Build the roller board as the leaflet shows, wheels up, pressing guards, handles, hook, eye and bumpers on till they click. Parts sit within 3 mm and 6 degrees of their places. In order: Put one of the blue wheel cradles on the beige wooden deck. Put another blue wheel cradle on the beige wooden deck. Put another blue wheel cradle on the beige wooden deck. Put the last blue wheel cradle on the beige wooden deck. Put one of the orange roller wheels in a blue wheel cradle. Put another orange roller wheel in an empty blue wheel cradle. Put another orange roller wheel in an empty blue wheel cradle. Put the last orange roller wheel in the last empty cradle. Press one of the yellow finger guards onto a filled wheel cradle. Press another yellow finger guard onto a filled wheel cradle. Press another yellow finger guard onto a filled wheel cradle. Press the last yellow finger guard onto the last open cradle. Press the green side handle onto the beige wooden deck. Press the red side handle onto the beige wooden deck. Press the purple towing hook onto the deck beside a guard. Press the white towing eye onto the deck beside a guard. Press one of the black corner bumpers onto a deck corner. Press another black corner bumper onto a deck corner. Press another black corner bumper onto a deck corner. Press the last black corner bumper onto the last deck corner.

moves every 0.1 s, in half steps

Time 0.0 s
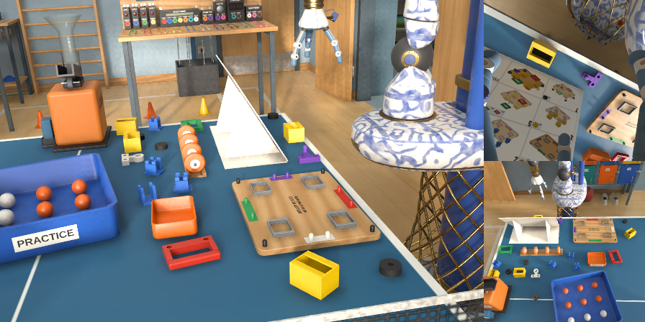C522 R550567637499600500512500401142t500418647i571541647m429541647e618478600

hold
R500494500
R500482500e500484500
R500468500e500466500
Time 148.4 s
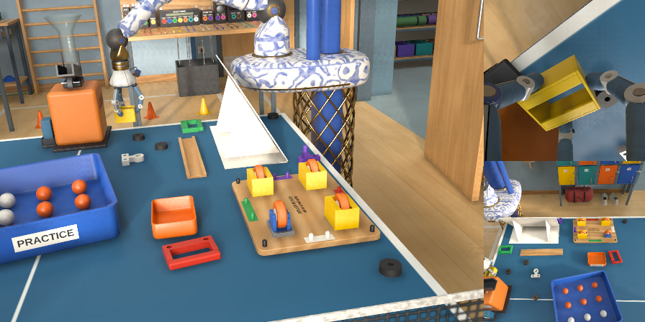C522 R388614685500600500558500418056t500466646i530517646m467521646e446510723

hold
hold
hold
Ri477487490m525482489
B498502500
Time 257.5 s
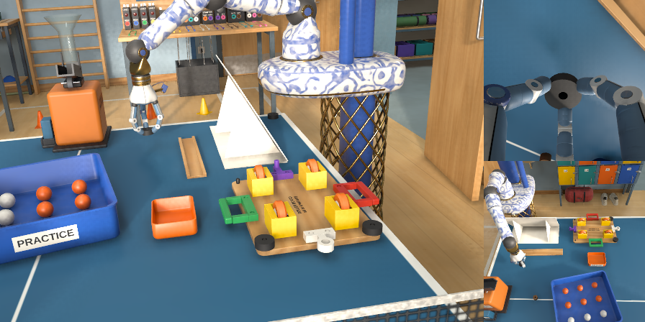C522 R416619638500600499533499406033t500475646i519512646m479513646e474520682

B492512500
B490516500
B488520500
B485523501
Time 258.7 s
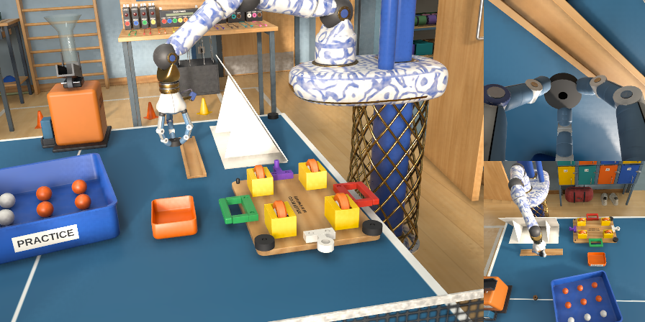C522 R442619608500600499533499406033t500475646i519512646m479513646e502520651

B474541500
B475541501
B475541501
B475539501
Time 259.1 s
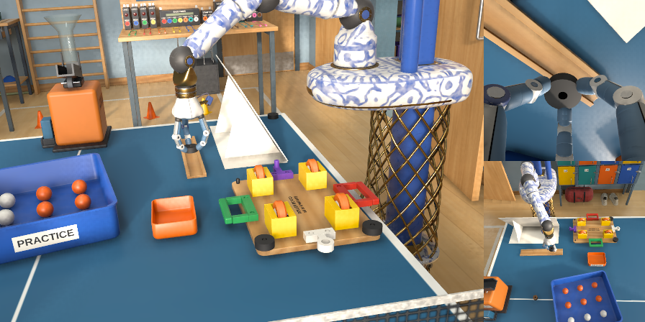C522 R458619590500600499534499406033t500475646i519512646m479513646e516520635

B475538500
B477536500
B478534500
B480531501
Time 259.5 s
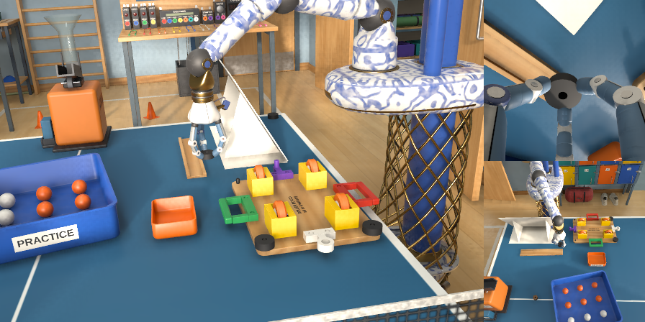C522 R471619577500600499534499406033t500475646i519512646m479513646e528520622

B482529501
B484526501
B486522500
B488518500
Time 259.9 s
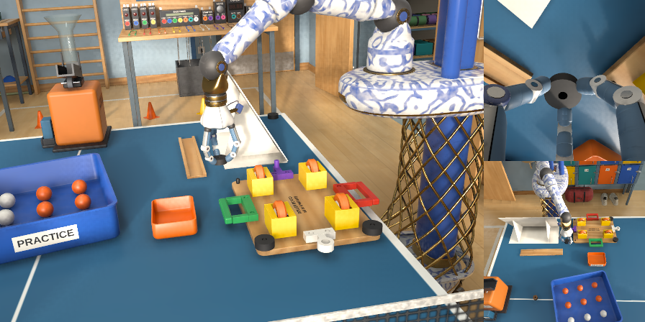C522 R480619566500600499534499406033t500475646i519512646m479513646e538520612

Ri472479480m530478479 B491514500
B494511500
B496507500
hold
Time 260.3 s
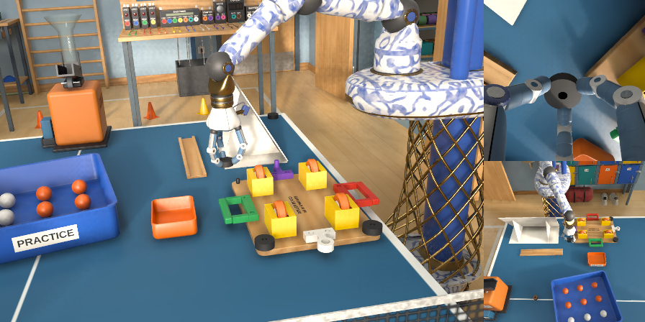C522 R483619562500600499534499406033t500475646i520512646m479512646e541520607

hold
hold
hold
hold
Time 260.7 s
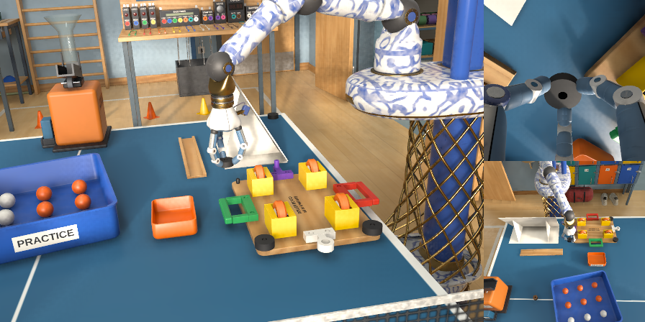C522 R483619562500600499534499406033t500475646i520512646m479512646e541520607

hold
R500498500500498500500
R503486498500492500500
R507474493500484500500
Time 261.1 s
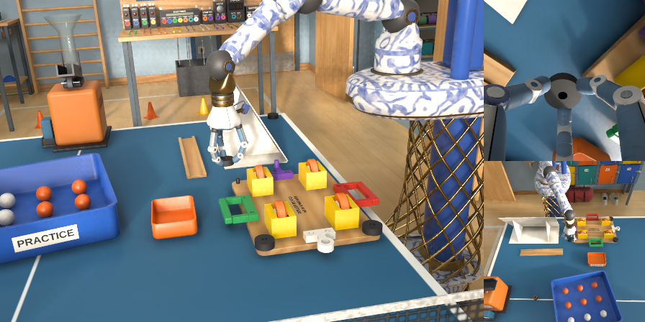C522 R484618562500600499536499407033t500475646i520512646m479512646e542519607

R513470484500476500500
R519472475500472500500
R524478471500470500500
R527486469500470500500
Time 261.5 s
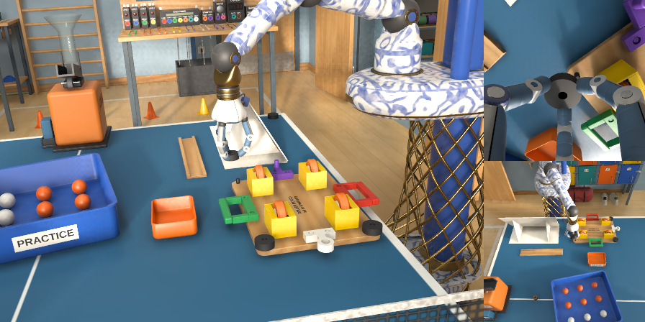C522 R488612557500600499556499417033t500474646i520512646m479512646e543515607

R526496470500476500500
R522506475500484500500
R513506484500492500500t500528485i473479480
hold
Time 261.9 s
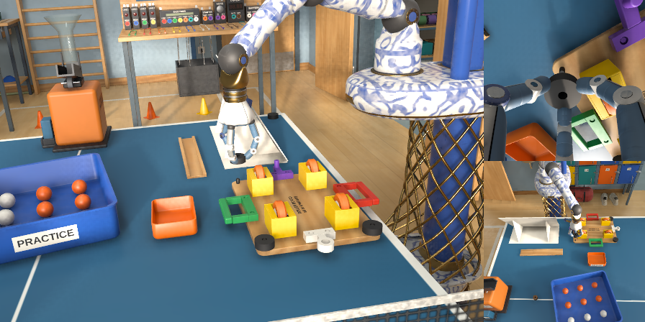C522 R492613552500600500564500423033t500474646i520512646m479512646e545514604

hold
hold
hold
R497520499501500502500
R496542498
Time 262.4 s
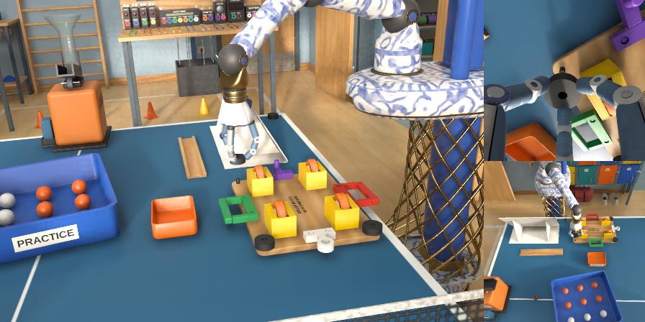C522 R492614552500600500564500423033t500474646i520512646m479512646e545515604

R496552498499500503500
R498548501499500503500
R500540500
R502532499
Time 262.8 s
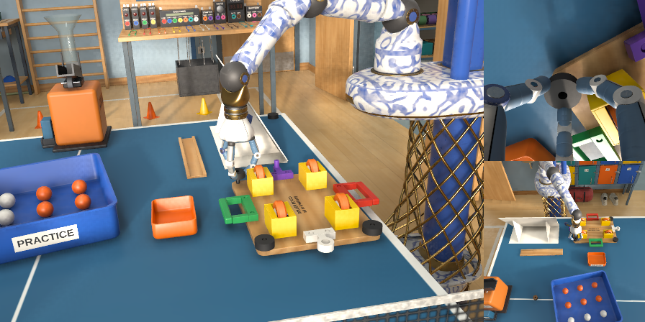C522 R491624552499600500564501423033t500474646i520512646m479512646e544522602

R502522499
R500516500t500529485i473479481m529477480
R500508500
hold
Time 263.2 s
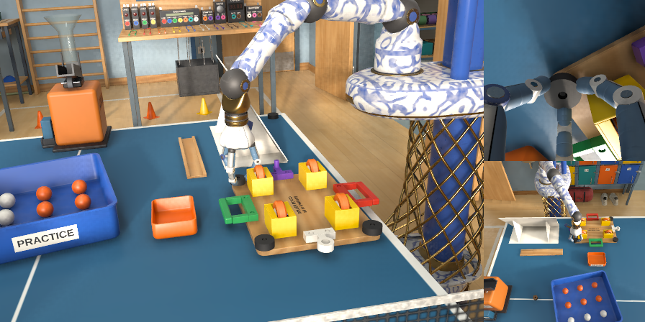C522 R491628552498600500564501423033t500474646i520511646m479512646e543524601

Rt500532482i470477477m533476475
Rt500535479i466476472m536474471
Rt500538475i463474467m539473465
R500506500m539473466
R500512500t500537477
R500516500i464474468
R500520500
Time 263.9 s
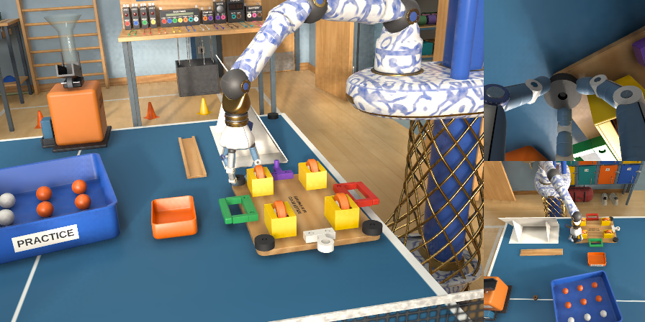C522 R491628552498600500564501423032t500475646i519511645m479512646e543525601

R500524500
R500528500t500536478i460477466m541476465
R500532500
R500536500
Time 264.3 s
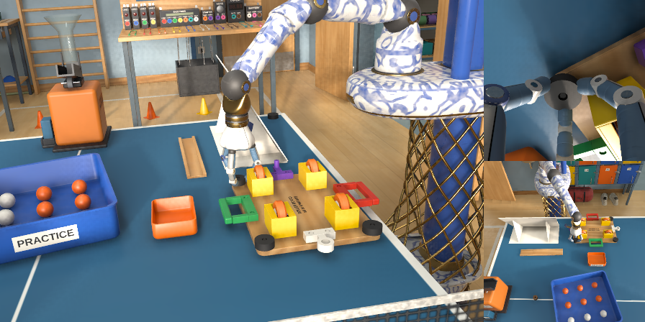C522 R491629552497600500564501423032t500475645i519512645m480513645e543526601

R500540500
R499504498
hold
R499506498500500500500
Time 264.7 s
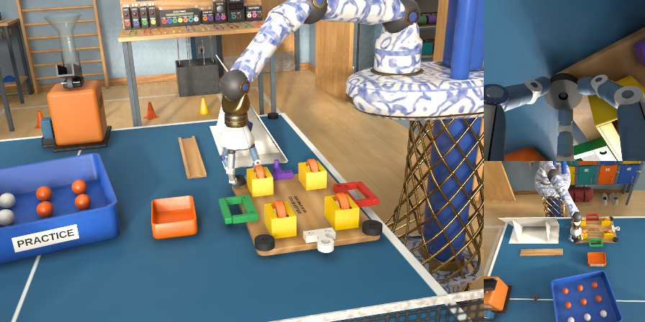C522 R491629552498600500564501423032t500475645i519512645m480513645e543525601

hold
hold
hold
R502504499
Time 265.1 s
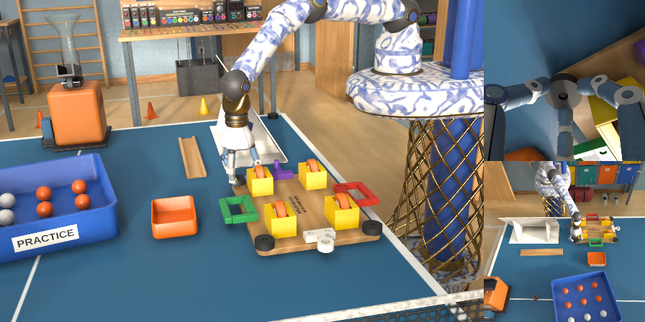C522 R491628552498600500564502423032t500475645i519512645m480513645e543525601

R502502499
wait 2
Rt500520492i477486487m524486487
Rt500501500i499500500m501500500
Rt500499500i500501500m500501500
Rt500499500i501501500m500501500
Rt500499499m499500499
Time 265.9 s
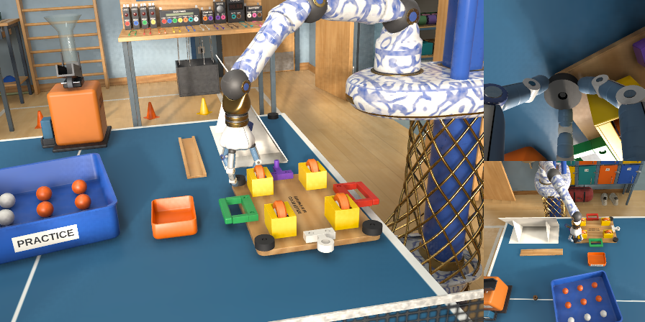C522 R491628552498600500564501423037t500472646i521513646m478514646e543525601

Rt500498500i501501500m498501500
Rt500493500i508504500m492503500
Rt500492501i509504501
Rt500495501i507503501
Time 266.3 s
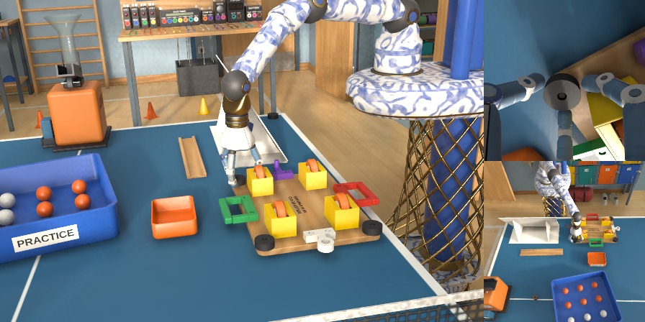C522 R492629552498600500564501423046t500467646i525516646m474516646e543525601

Rt500499500
R501484502t500501500m499500501
R501456502500502500500
R514432510500506500500
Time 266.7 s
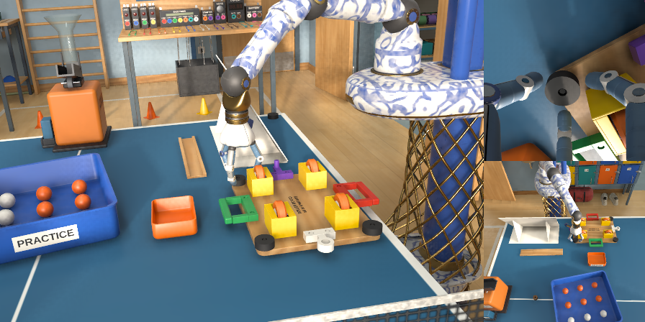C522 R492625552498600500564501423054t500465646i530518647m470517647e544521602

R534420525500510500500
R557428541499512498500
R577452556501514497500
R587476564501516497500
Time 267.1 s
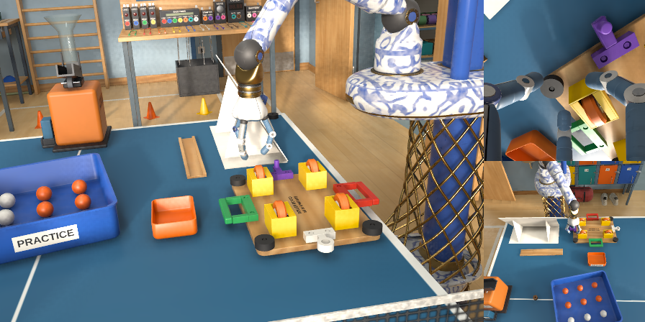C522 R502611560497600499557501418054t500465646i530518647m470517647e549500609

R592492568501518497500
R592502571501520497500
R590504574501520497500
R581504583501520497500
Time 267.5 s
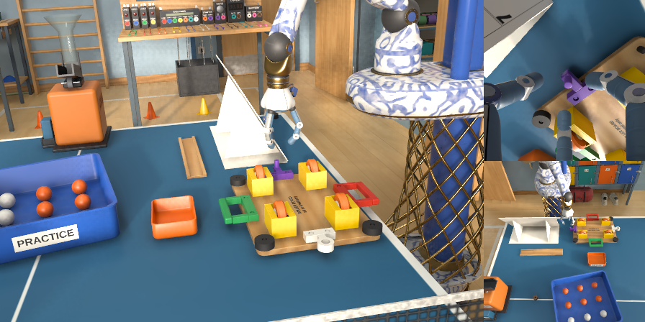C522 R521610575498600499545500411054t500465646i530518647m470517647e557485615

R569504591501520497500
R556506600501522497500
R545506605501522497500
R534506610501522497500
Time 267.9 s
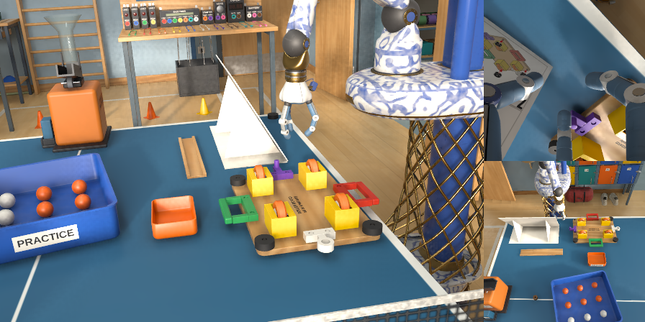C522 R533611596498600499530500405054t500465646i530518647m470517647e563477622

R524506610502522499500
R513506612502522499500
R506506612501522497500
R499506612501524497500
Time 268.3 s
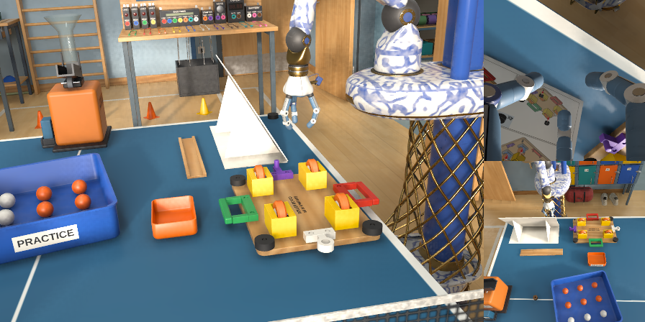C522 R536613620499600499514500401054t500465646i530518647m470517647e563474635

R495506613502524499500
R492506612502522499500
R486504611500522500500
R482504609500522500500
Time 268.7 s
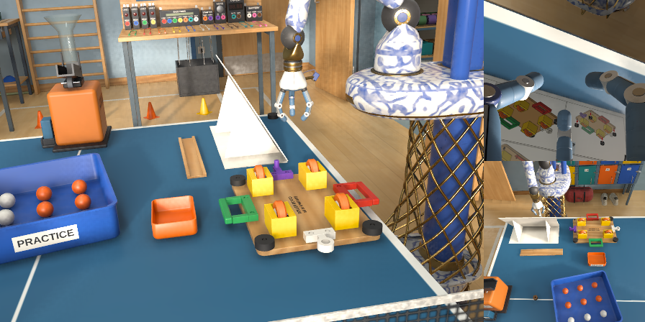C522 R535614641500600499499499400054t500465646i530518647m470517647e562475651

R482506612502522499500
R480506613502520499500
R479504611503520501500
R480504608501518502500
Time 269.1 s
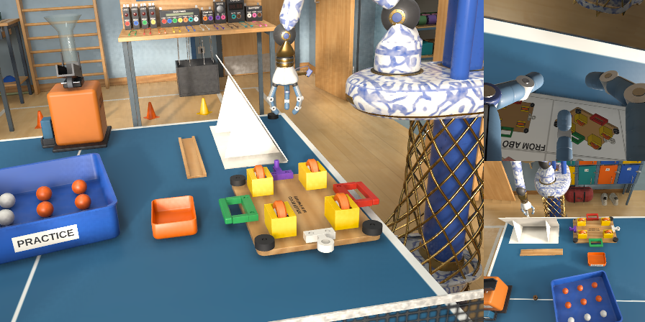C522 R530615665500600499484499401054t500465646i530518647m470517647e564478667

R479506611500518500500
R480506613502518499500
R479508611503518501500
R480514608503516501500
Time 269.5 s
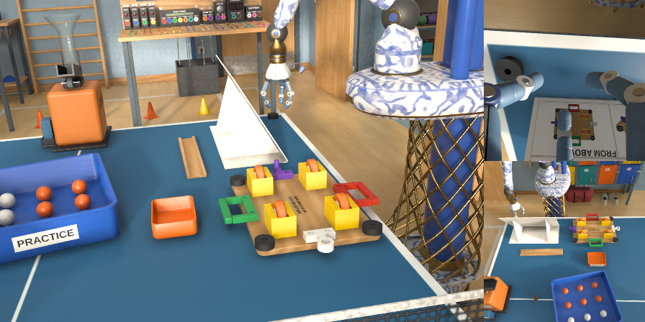C522 R525617692500600500469500405054t500465646i530518647m470517647e566484681

R481524607500514500500
R485536588500510500500
R488544554501506502500
R494538523
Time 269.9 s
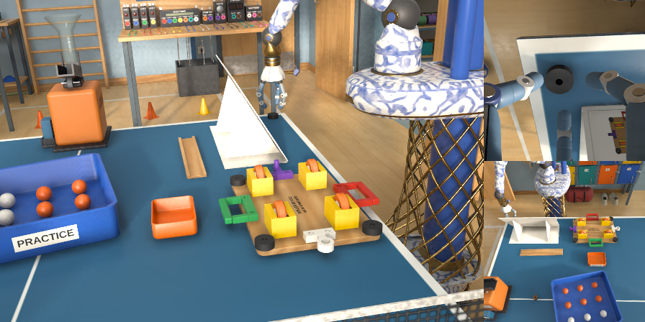C522 R522624710501600499461499408054t500465647i530518647m470517647e565495692

R497518507
R500504500503500501500
hold
hold
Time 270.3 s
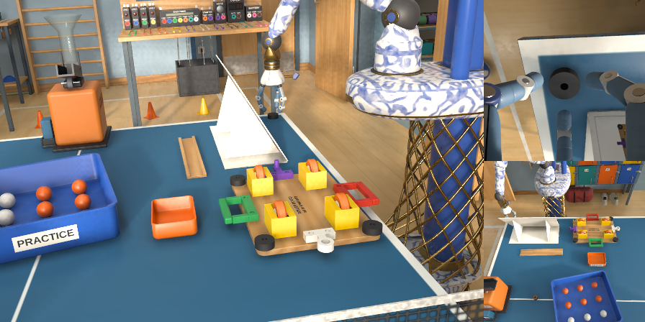C522 R521626711500600500461500408054t500465647i530518647m470517647e564497692

R499506498
R498516497
R498520497
R499520498
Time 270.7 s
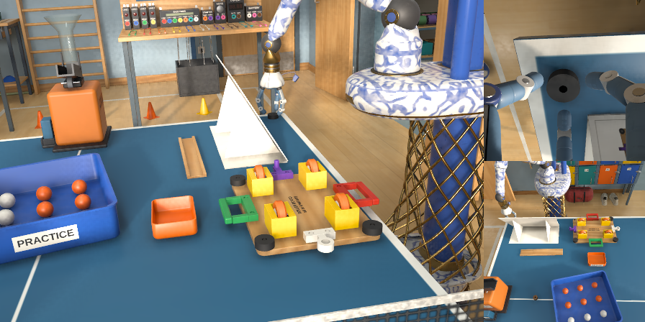C522 R521629710500600500461500408054t500465647i530518647m470517647e563499692

R500516500
R500512500
R500508500
hold
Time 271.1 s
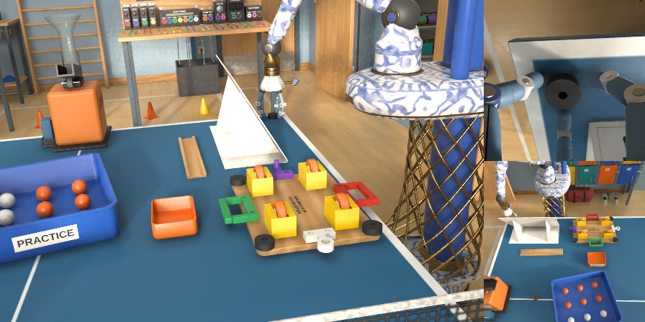C522 R521632710500600500461500408054t500465647i530518647m470517647e562501693

hold
hold
Rt500505500i496497500m505497500
hold
Rt500505500i495497500m505497500
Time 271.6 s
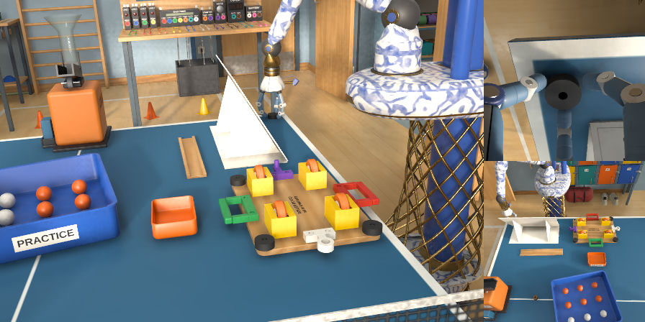C522 R521632710500600500461500408045t500470646i527515647m474515647e562501693

Rt500505500i495498500m505497500
Rt500505500i495498500m505497500
Rt500505500i495497500m505497500
Rt500499500i498499500m501499499
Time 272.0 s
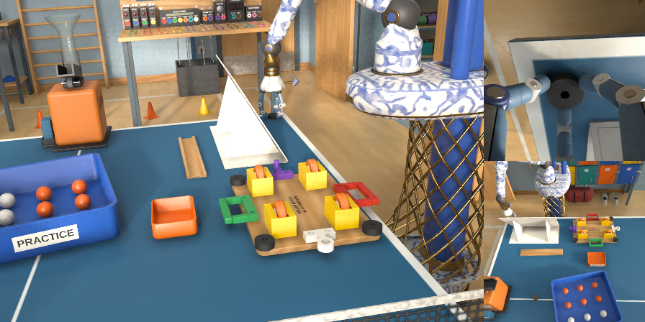C522 R521632710500600500461500408037t500473647i523514647m477513648e562501693

Rt500514494i483490491m519489490
Rt500528486i467481478m534481477
Rt500530484i465480475m536480475
R501486494t500526487i469482479m532483479
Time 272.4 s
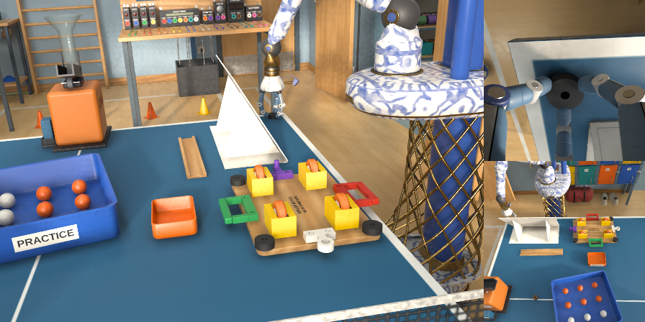C522 R521632710500600500461500408033t500476646i521513646m479511646e562501693

R501464484t500525487i469481479
R506454459
R514458425
R519470400
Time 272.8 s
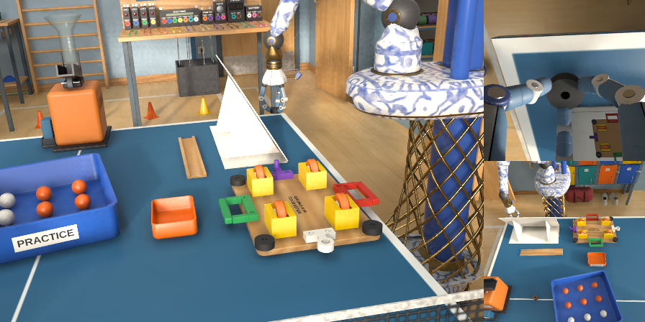C522 R523623699500600501461501408033t500476646i522513646m479512646e563492686

R519480393t500526486i467480477m534482477
R520486392m533482478
R520488392t500525487i468481478m532483479
R519488390499498498500
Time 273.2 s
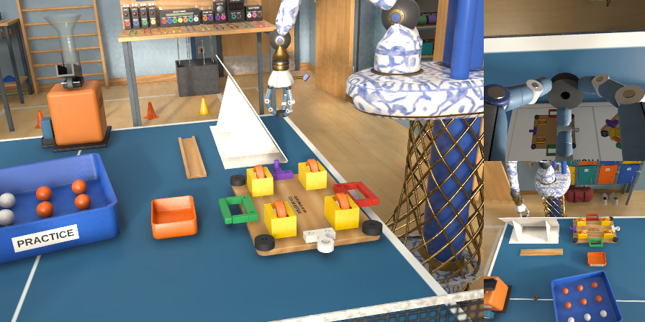C522 R528620675500600501461501408033t500476646i522513646m479512646e561484672

R520488392t500526486i467480476m534482477
R520490392498498501500i467480477m533482478
R520490392t500524488i469481479m532483480
R519488393499498498500
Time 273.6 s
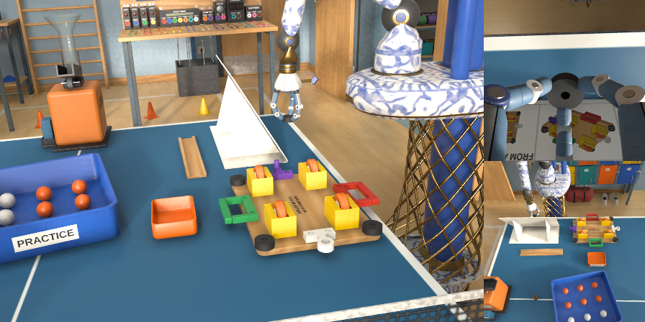C522 R532618652499600501462500407033t500476646i522513646m479512646e559479655

R520488392
R520488392499498498500
R520490392
R518488391
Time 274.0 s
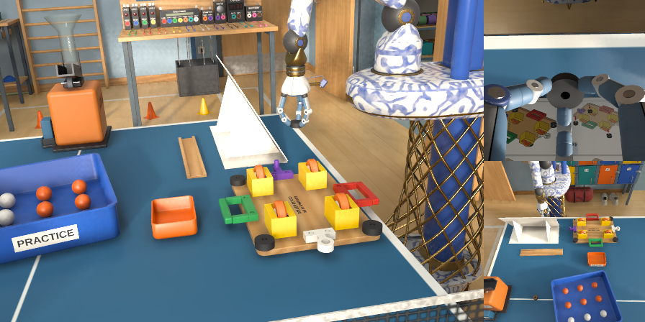C522 R537615628500600501463501407033t500476646i522513646m479512646e561476638

R519488393500498500500e521492420
R520488392t500528485i465479474m536481475e522494422
R520490392497498499500t500524487i468481478m532484479e525496430
R519490393497498499500t500524488e526500436
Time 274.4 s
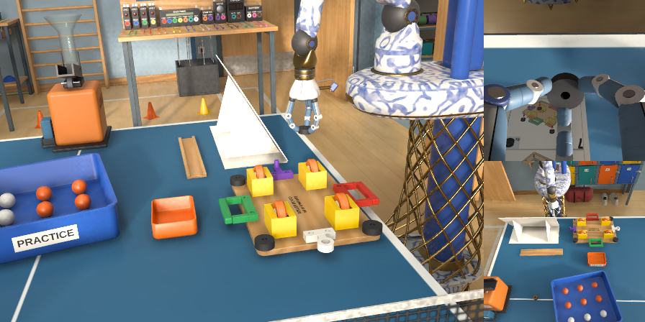C522 R541613608500600501465501406033t500476645i522513646m479512646e566474621

R518488391e529502439
R518488391e527504443
R519490393500498500500
R520490392
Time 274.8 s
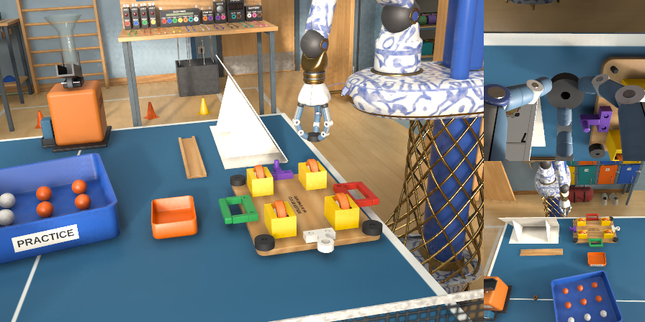C522 R545611584500600501466501406033t500476645i522513646m479512646e572475607

R520494392
R517502404
R512512429
R508514458i468480478m532484480
